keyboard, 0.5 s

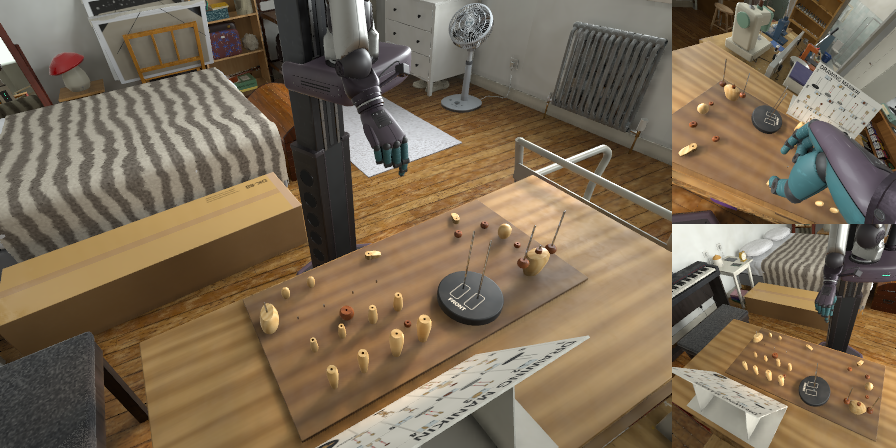R 96 478 761, 11 99 5, 40 0 -92, 23, tips 15 20 124, 15 72 125, 6 43 74, -10 40 66, -21 39 60. Base. Camera 721, -5 64 76, 100 8 0

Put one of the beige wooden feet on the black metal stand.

> d48 f37 w20 e20 l2 x2 thumb 0 -1 0 index 0 3 1 middle -1 0 0 ring 0 0 -1
